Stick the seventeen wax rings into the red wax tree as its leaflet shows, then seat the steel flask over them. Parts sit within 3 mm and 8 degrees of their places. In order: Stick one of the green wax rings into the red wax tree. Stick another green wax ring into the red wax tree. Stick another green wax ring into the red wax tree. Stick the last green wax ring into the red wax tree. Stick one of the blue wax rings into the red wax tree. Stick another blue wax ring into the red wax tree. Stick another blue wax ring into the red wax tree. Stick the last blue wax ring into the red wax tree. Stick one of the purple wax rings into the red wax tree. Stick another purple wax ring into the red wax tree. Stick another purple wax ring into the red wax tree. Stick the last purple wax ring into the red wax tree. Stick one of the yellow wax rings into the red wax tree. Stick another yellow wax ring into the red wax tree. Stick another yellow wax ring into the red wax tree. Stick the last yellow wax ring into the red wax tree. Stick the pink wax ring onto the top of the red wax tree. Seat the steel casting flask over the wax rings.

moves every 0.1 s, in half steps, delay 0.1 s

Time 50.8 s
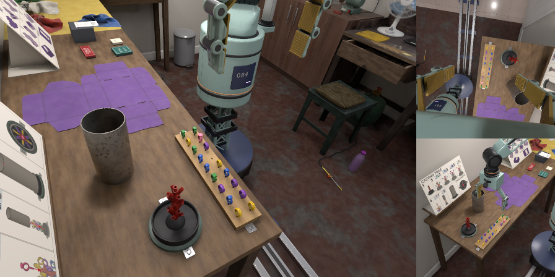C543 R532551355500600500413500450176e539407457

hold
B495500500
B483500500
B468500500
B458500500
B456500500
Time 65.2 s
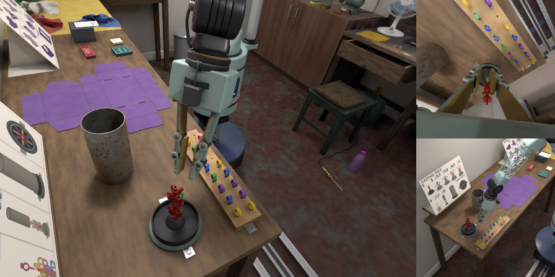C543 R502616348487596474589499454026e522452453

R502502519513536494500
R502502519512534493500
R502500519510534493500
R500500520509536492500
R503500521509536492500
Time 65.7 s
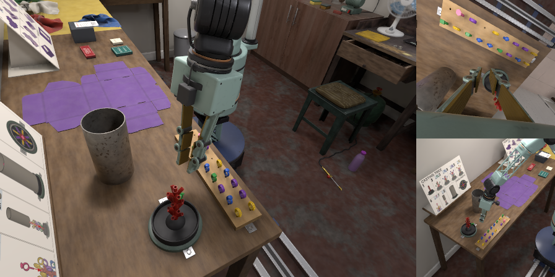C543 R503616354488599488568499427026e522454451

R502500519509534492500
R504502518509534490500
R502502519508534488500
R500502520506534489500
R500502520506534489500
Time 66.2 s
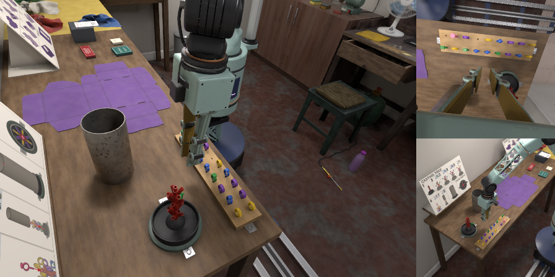C543 R503616359495600497540499408026e519455450

R502502519506534489500
R502502519503534488500
R503502521503534488500
R500500520503534488500
R502500519501534487500
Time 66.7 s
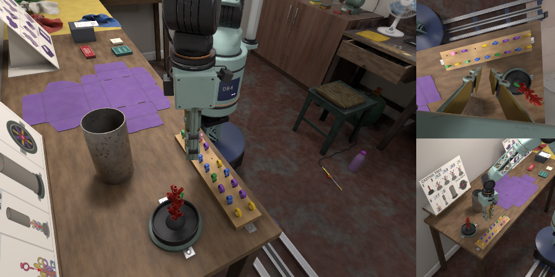C543 R503617364505600500508500400026e515454451

R503500521501534487500
R500502520501534487500
R499504518499534487500
R503502521499536487500
R502502519497536488500
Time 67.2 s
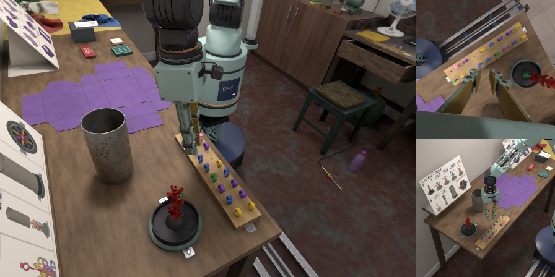C543 R504617370516599495474500403026e510451456

R502504519497534488500
R502502519495534489500
R499504518495534489500
R500504520494534487500
R502506519493534490500
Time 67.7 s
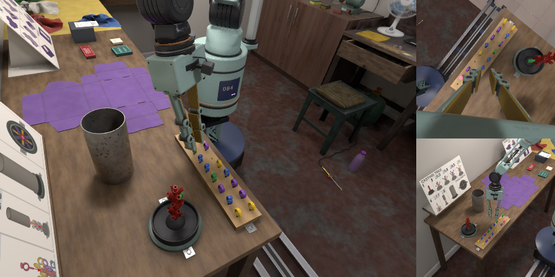C543 R504619375523596484443500418026e506448462

R502504519492534491500
R501506517492534491500
R501510517492534491500
R503512516492532492500
R502518519493528494500
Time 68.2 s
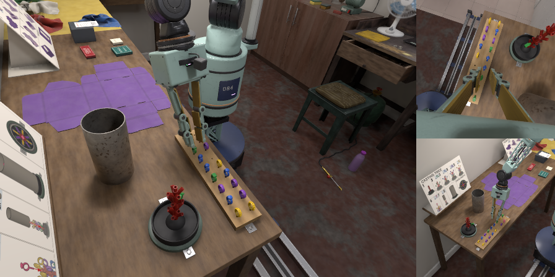C543 R505621379523592469420500440026e505444468

R501526522494522496500
R499536518497516497500
R499544512
R500544504500502500500
R500532500
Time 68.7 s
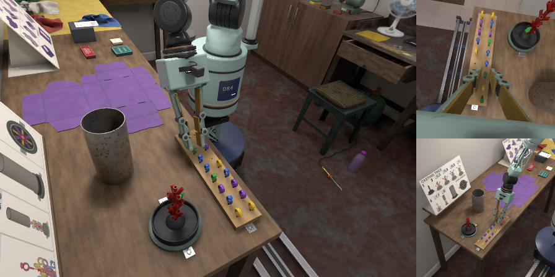C543 R505631383521591463413500451026e503448463

R500516500
R500506500
hold
hold
R500500500500500500474
hold
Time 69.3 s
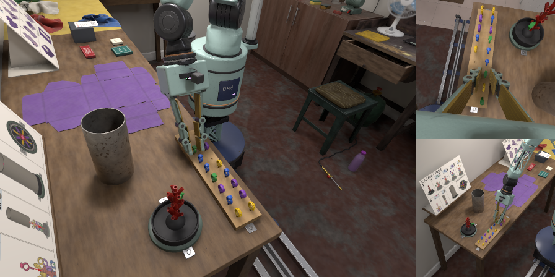C543 R505633383521591463413500451026e503449461

hold
hold
hold
hold
hold
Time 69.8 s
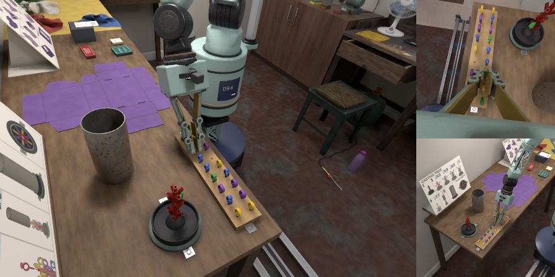C543 R505633383521591463413500451009e503449461

R500484500
R502468499
R503464492503496503500
R504472483506492504500
R505478481509490505500
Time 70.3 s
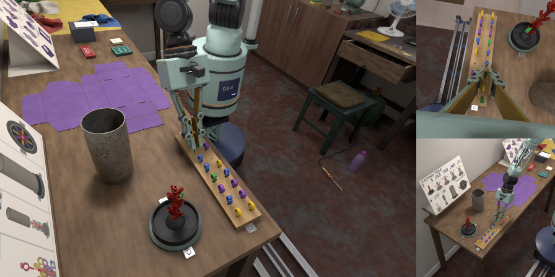C543 R505627382520591465414500449009e505446465

R504476479509490505500
R505480472510488507500
R504486465510486509500
R505488461512486508500
R506488454513484510500
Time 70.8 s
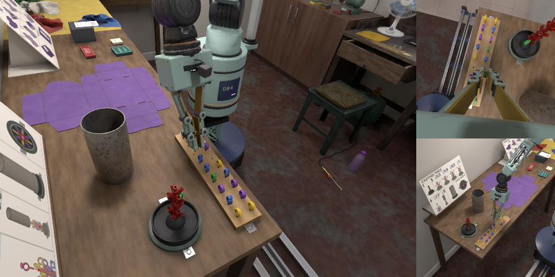C543 R506622374518595476420500439009e509447462

R507490442515478515500
R510492434517476519500
R510494432515476520500
R510496432513476520500
R511496430513476520500
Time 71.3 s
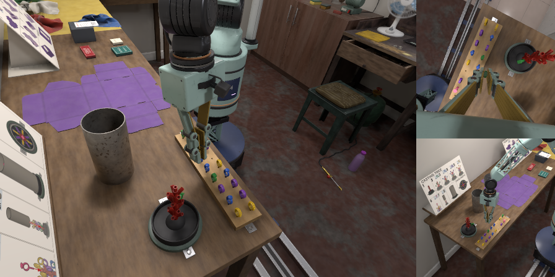C543 R508619358508600495435501424009e517457447

R511498430512476523500
R511500430512474523500
R511502432510474524500
R511502430509474525500
R509502431507474525500
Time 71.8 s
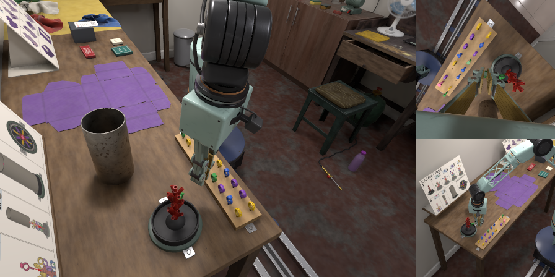C543 R510618339488599508454502411009e527473430

R507504431507474525500
R502510436505478522500
R497514444501484517500
R493518464499488512500
R492516486
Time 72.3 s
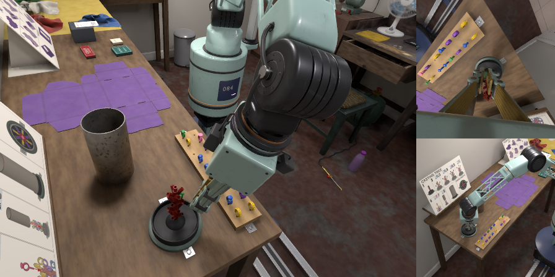C543 R510619322469594511471501404009e535487418

R493512499
hold
hold
hold
R500500500502500499500
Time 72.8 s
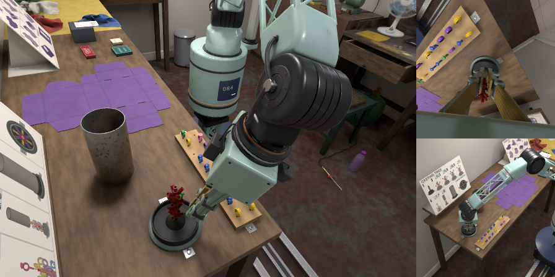C543 R509621321467594509473499404009e535487418

hold
hold
R496504502
R494508501
R492510501
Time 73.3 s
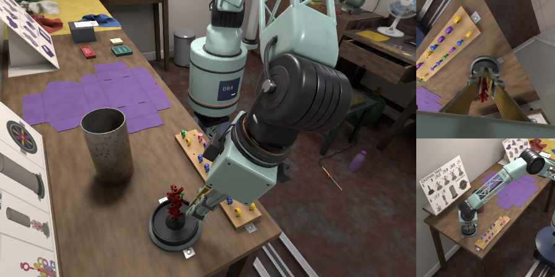C543 R509622321467594509473500404009e535488418

R492508501
R490510502
R488512503
R493508503
R496504502
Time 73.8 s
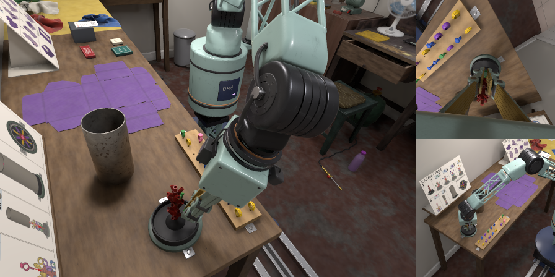C543 R506624322467594509473500404009e533488418

hold
hold
R496504502500500500517
hold
hold
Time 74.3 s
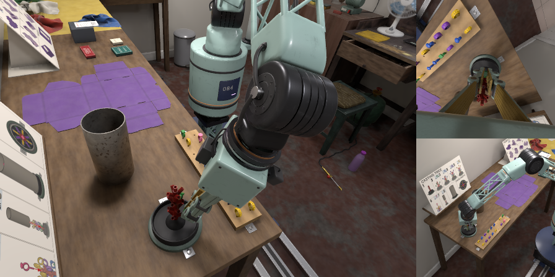C543 R506624322467594509474500404009e533488418

hold
hold
hold
R505494498
R515484495
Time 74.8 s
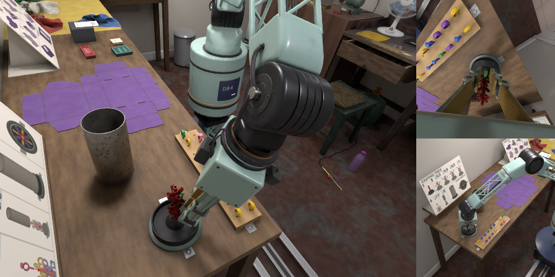C543 R506625322467594509473500404026e533488418

R526474495
R533468494
R531470506498504496500
R525480528497512488500
R518488540494518481500
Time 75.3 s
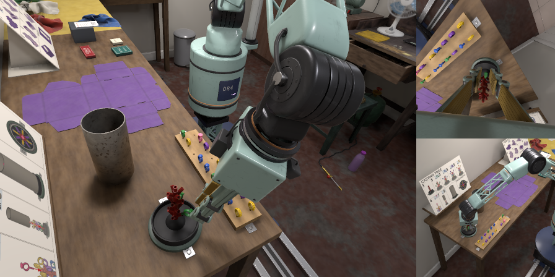C543 R514617322469595509471499404026e536483421

R511496541491522475500
R507500541492524471500
R506500539490524472500
R504500540488526473500
R506500539488526473500
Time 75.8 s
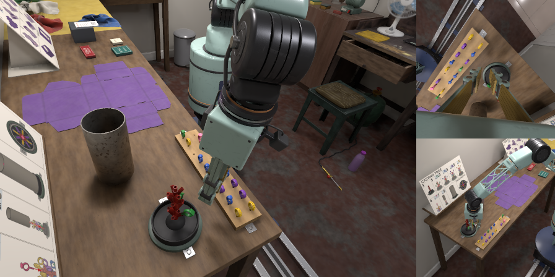C543 R517617333491600503452498412026e527470433

R504502538486524473500
R504504540484524474500
R502502540484524474500
R504504538483524477500
R504506538481524478500
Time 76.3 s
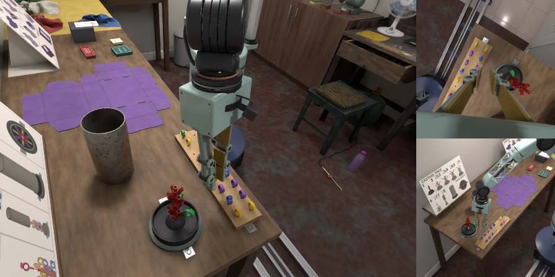C543 R518618345513598486431499428026e519458446

R504508538482524479500
R501510532483522481500
R501510528485518485500
R500510524486514489500
R503512521489512490500
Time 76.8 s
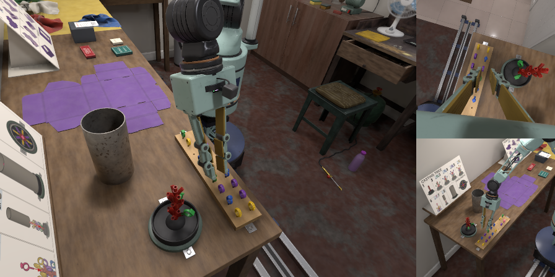C543 R519620352522592468419499441026e514452455

R501518517490512491500
R500520515492510492500
R502520514492508492500
R500528511494508496500
R499540507
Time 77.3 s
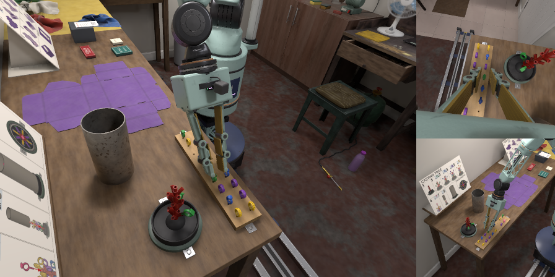C543 R520625357525587457413500450026e512452454

R501544502
R500534500
R501518502
hold
hold
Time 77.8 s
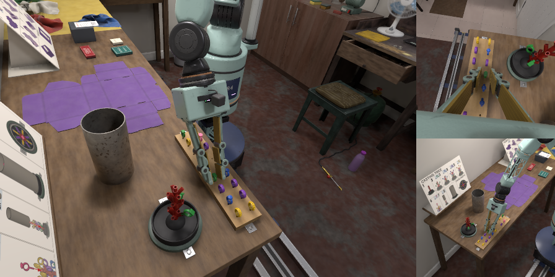C543 R520634357524587457413500451026e511457449

hold
hold
hold
R500500500500500500474
hold
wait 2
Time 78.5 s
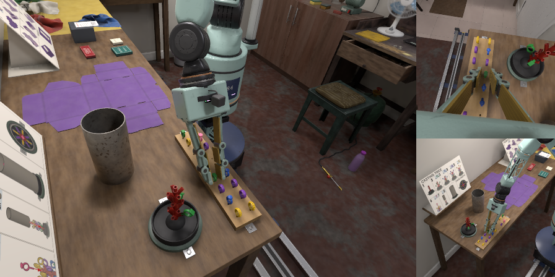C543 R520634357524587457413500451019e511456449

hold
hold
R500498500
R500484500
R500468500
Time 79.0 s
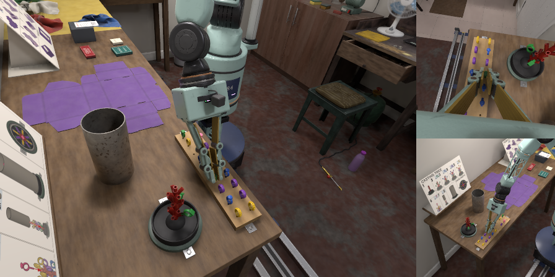C543 R520633357524587457413500451009e511456450

R499464494503504501500
R497468484505506502500
R496470480509508505500
R494470481509510505500
R493472475509510505500
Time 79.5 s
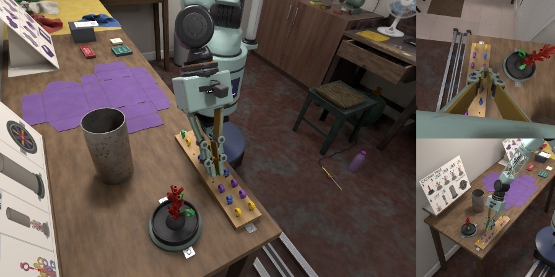C543 R519624354521589460411500455009e514451455

R491474469509510505500
R492476466509510505500
R492478466506510504500
R491478465506510504500
R489474455511512504500
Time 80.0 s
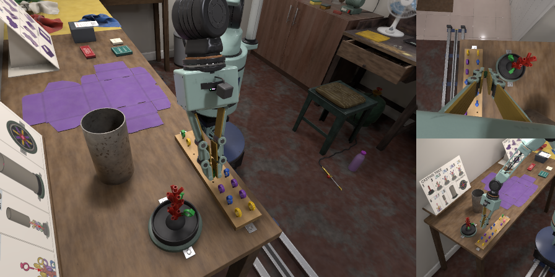C543 R516617346514593466407501463009e517452454

R487470445513514505500
R483470436516516506500
R482466425517520508500
R478464416518522507500
R477464414518522507500
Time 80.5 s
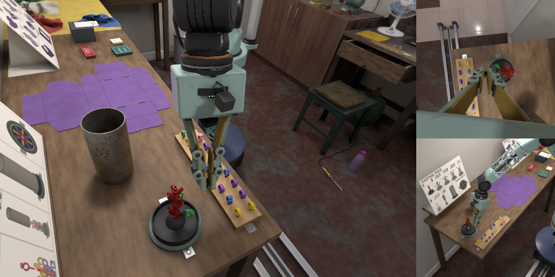C543 R512608329506598479402501478009e519462442

R476468416518520505500
R481474421515518504500
R479478426514516502500
R480486435512516501500
R478496444511514500500
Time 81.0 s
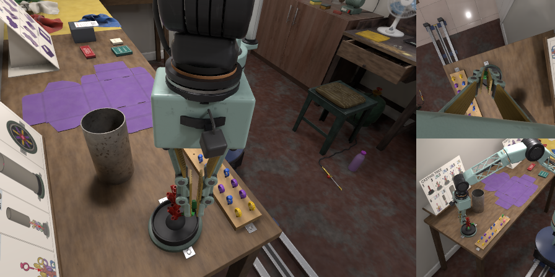C543 R505599307500600497400500497009e518485421

R476502451511512500500
R475508458511512500500
R470536487514516498500
R465566520519520498500
R468580540520520496500
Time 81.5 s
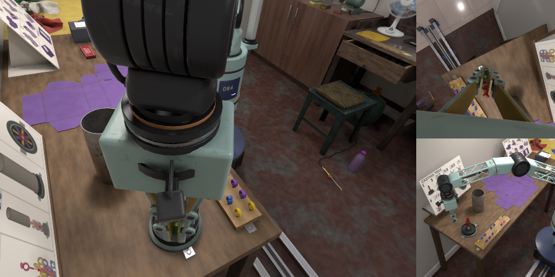C543 R498603299501600510401499511009e512509407

R477572547522520495500
R487556545518516496500
R494544536514512496500
R501526526508506499500
R503518516
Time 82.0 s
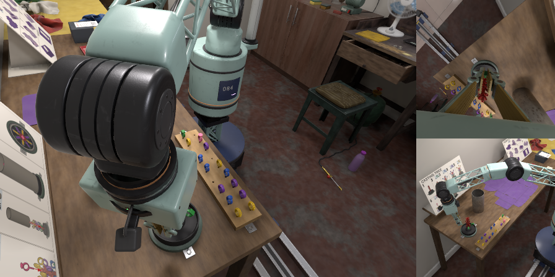C543 R493619310507597524404500527009e507515404

R503508507
hold
hold
hold
hold
R503506507
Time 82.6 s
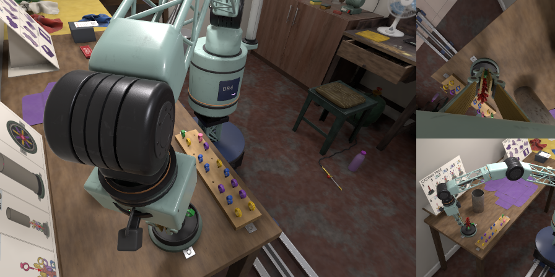C543 R493621312507597525404500527009e507515405

R504512514
R503512512
R502508510
R502508510
R503510512
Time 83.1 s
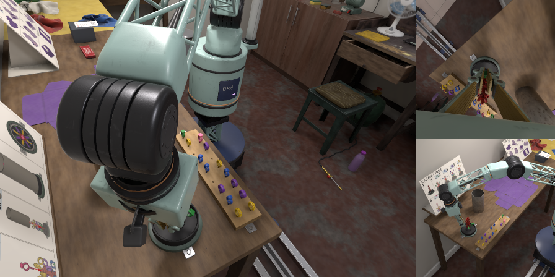C543 R494623314507597525404500527009e508511406

R503508507
hold
hold
R502504504502500499517
hold
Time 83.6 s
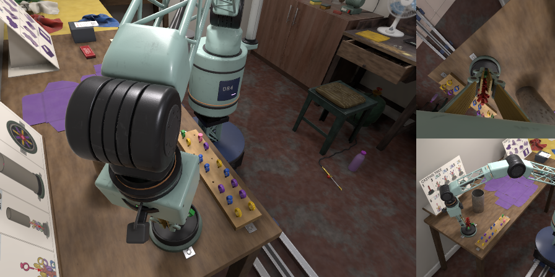C543 R494624315506597524404500526009e508510407

hold
hold
hold
hold
R498494495
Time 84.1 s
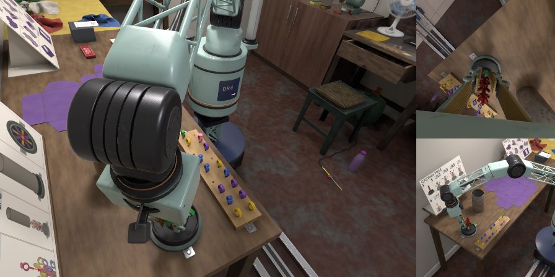C543 R495625316507597525404500526026e508510407

R495484485
R493474475
R491470469
R482466469500506500500
R473466473496518500500
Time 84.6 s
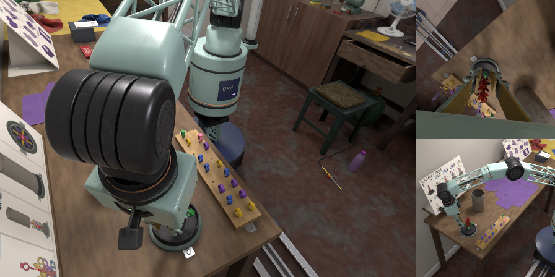C543 R493618310507597525404500527026e506518403

R462470478492526501500
R455470487491532504500
R458476503491534504500
R471480528489534505500
R483486547490536507500
